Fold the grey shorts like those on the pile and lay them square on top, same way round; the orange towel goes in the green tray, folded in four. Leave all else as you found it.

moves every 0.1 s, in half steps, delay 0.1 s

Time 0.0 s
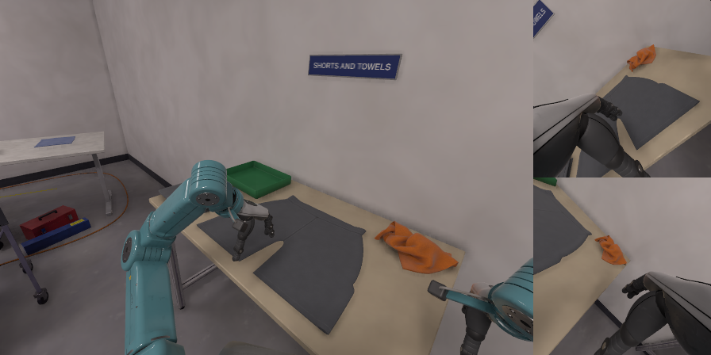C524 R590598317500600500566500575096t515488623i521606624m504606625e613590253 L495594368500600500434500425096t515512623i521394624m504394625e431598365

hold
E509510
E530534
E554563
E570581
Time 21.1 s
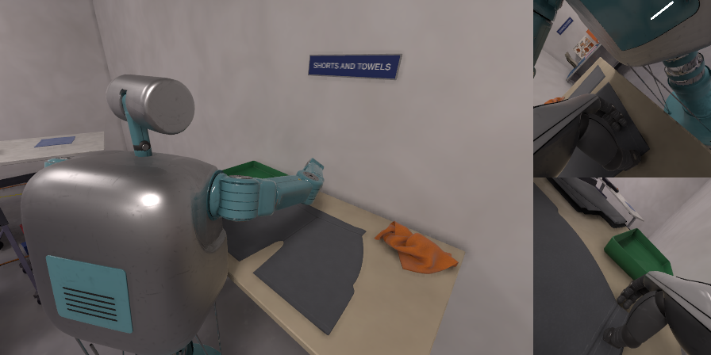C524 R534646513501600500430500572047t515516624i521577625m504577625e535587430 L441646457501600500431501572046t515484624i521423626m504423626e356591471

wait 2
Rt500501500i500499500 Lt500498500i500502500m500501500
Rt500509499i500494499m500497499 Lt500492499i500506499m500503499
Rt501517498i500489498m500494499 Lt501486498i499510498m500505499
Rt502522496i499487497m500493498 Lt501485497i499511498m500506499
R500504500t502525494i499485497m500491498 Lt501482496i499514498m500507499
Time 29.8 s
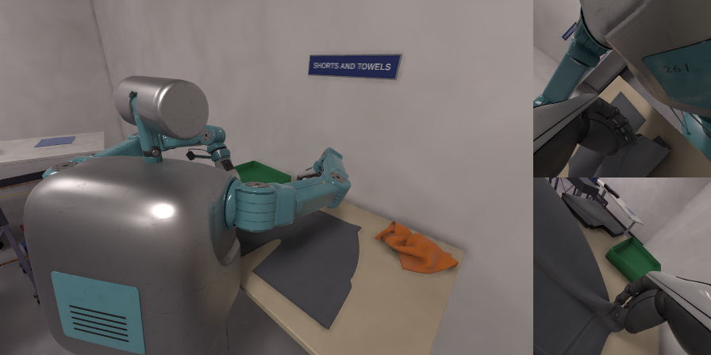C524 R549629498500600500429500570000t518543623i525558626m504554624e552581416 L474598424499600500431499572000t515456622i524444624m504443625e391564464

B467448506
B466447507
B467447507
B468449506
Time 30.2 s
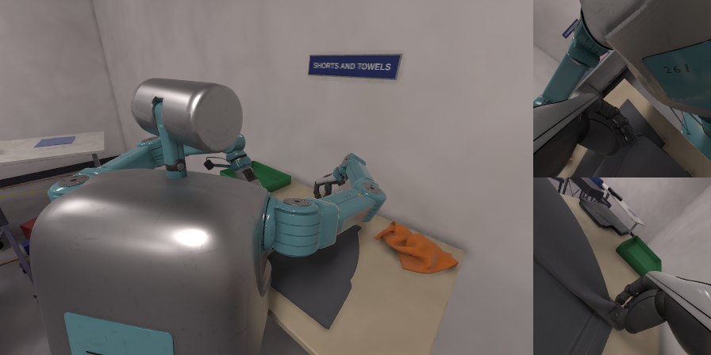C524 R567629481500600500427500569000t518543623i525558626m504554624e571581399 L493598405499600501429499571000t515456622i524444624m504443625e409564445

B470454505
B474460505
B479467504
B484475503
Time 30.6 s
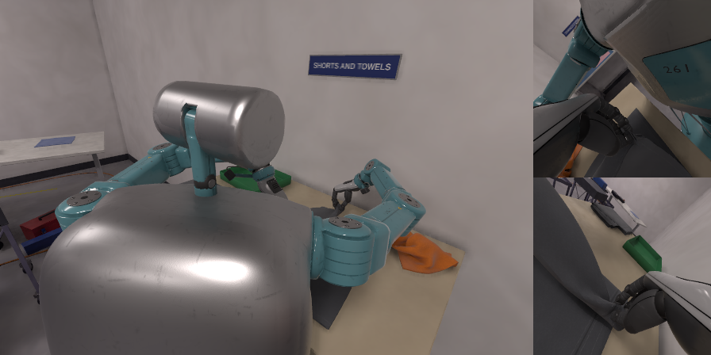C524 R582629466500600500426500568000t518543623i525558626m504554624e588581385 L510598390499600501428499570000t515456622i524444624m504443625e425564427

B490484502
B496493501
hold
hold
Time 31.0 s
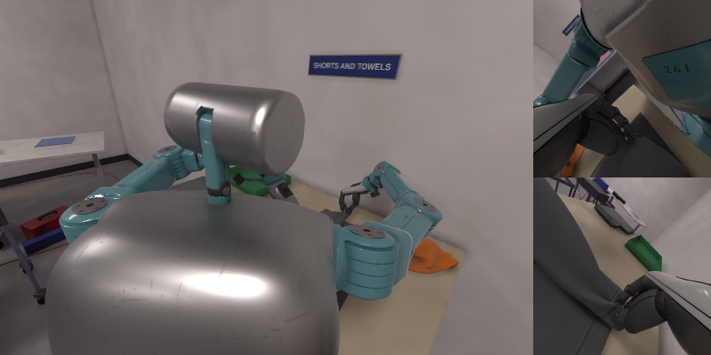C524 R587629462500600500426500567000t518543623i525558626m504554624e595581379 L515598386499600501428499569000t515456622i524444624m504443625e432564421

hold
hold
L500500500
hold
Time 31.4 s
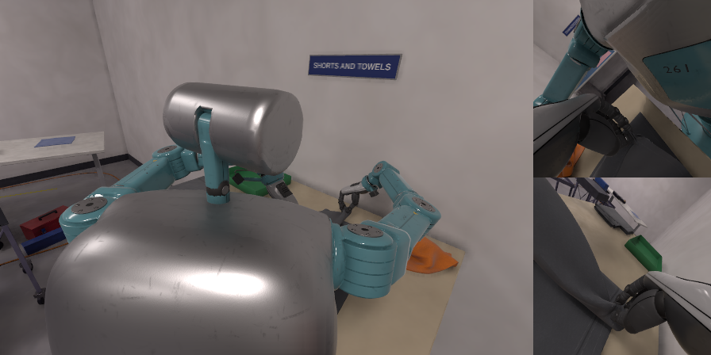C524 R587629463500600500426500567000t518543623i525558626m504554624e595581380 L514598386499600501428499569000t515456622i524444624m504443625e432564421

hold
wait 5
R502502499 L508508491
R502504499 L516518485
R503506498 L520522480
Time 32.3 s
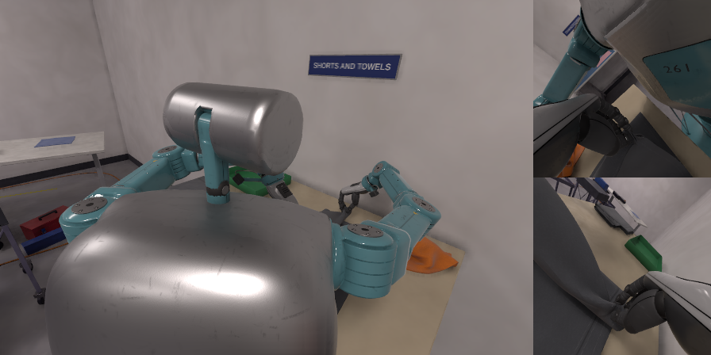C524 R587629463500600500426500567000t518543623i525558626m504554624e595581379 L515599385499600501428499569000t515456622i524444624m504443625e432564421

R503508498 L522524479
R503508498 L523526478
R504508499 L525528476
R504508499 L525530476
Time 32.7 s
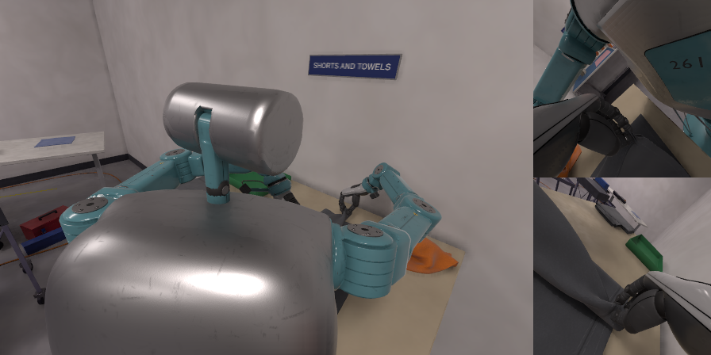C524 R587631462500600500426500567000t518543623i525558626m504554624e595582379 L520604381499600501428499569000t515456622i524444624m504443625e437566420

R502510499 L525532476
R503510498 L523532478e525500494
R503510498 L523534478e522496493
R503510498 L523538478
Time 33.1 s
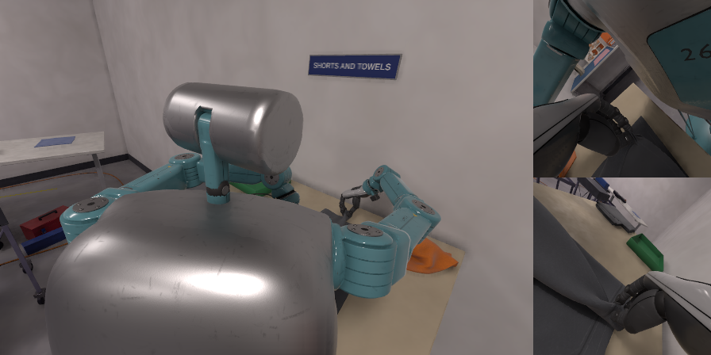C524 R588633462500600500426500567000t518543623i525558626m504554624e595583379 L525611376499600500428499569000t515456622i524444624m504443625e443568419

R503510498 L523540478
R504512495 L524542479m500509496
R505512496 L524542479
R505512496 L522544479
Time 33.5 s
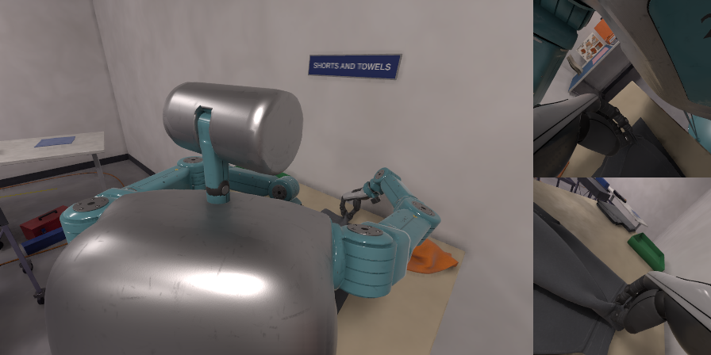C524 R589635461500600500426500567000t518543623i525558626m504554624e595584378 L530620371499600500428499569000t515456622i524444624m504443625e449571416

R503512498 L520542480e520532487
R503512498 L517540482e518544487
R503512498 L515538486m501509496e514552485
R505510496505500506500 L513536488504500502500e514548482
